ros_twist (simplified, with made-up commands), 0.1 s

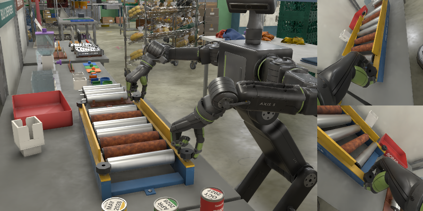R 465 -177 1027, -1 0 -100, 99 15 -1, 21, tips 15 21 124, 15 70 125, 6 44 73, -10 41 65, -21 39 59. L 474 382 1029, 0 1 -100, -56 83 0, 19, tips 15 -23 124, 15 -72 125, 6 -44 74, -10 -40 66, -21 -39 60. Base. Camera 834 1159 1457, -31 -89 -32, -94 33 0

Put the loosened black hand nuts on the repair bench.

right_twist: {linear: {x: 0.001, y: 0.004, z: 0.001}, angular: {x: -0.01, y: 0.00, z: 0.96}}
right_gripper: {position: 0.005}
right_thumb: {thumb_x: 0.000, thumb_y: 0.000, thumb_z: 0.000}
right_index: {index_x: 0.000, index_y: 0.000, index_z: 0.000}
right_middle: {middle_x: 0.000, middle_y: 0.000, middle_z: -0.011}
right_ring: {ring_x: 0.000, ring_y: 0.000, ring_z: -0.010}
right_little: {little_x: 0.000, little_y: 0.000, little_z: 0.000}
left_twist: {linear: {x: 0.002, y: 0.004, z: -0.006}, angular: {x: -0.01, y: 0.03, z: 0.96}}
left_gripper: {position: 0.004}
left_thumb: {thumb_x: 0.001, thumb_y: -0.014, thumb_z: -0.004}
left_index: {index_x: 0.000, index_y: 0.016, index_z: -0.010}
left_middle: {middle_x: 0.000, middle_y: 0.000, middle_z: 0.000}
left_ring: {ring_x: 0.000, ring_y: 0.000, ring_z: 0.000}
left_little: {little_x: 0.010, little_y: 0.000, little_z: -0.013}
cmd_vel: {linear: {x: 0.000, y: 0.000}, angular: {z: 0.00}}
